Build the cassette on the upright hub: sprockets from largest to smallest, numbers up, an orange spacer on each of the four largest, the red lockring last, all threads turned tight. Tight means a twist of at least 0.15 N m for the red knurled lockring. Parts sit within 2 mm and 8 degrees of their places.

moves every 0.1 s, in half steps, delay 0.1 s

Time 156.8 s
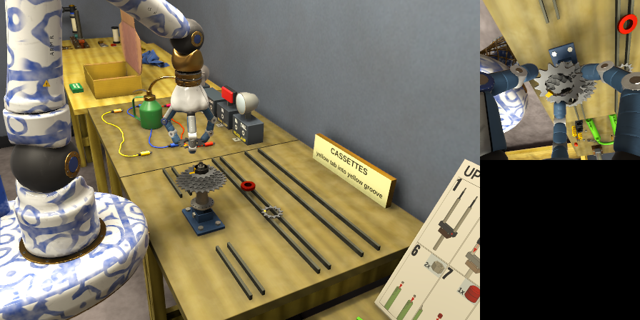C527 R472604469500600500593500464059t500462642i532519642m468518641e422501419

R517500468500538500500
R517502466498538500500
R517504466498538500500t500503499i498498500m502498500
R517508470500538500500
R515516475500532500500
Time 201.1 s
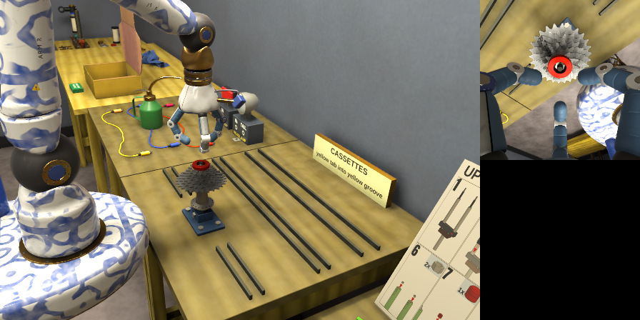C527 R479598456500600500430500428048t500468633i528516633m472516633e421500411

hold
hold
hold
hold
hold
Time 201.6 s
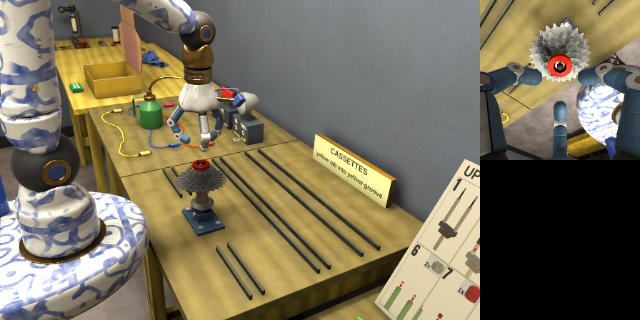C527 R479598456500600500430500428048t500468633i528516633m472516633e420500411

hold
hold
hold
hold
hold
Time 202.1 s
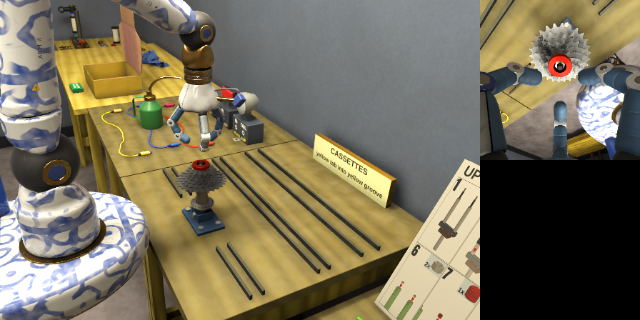C527 R479598456500600500430500428048t500468633i528516633m472516633e420500411

done
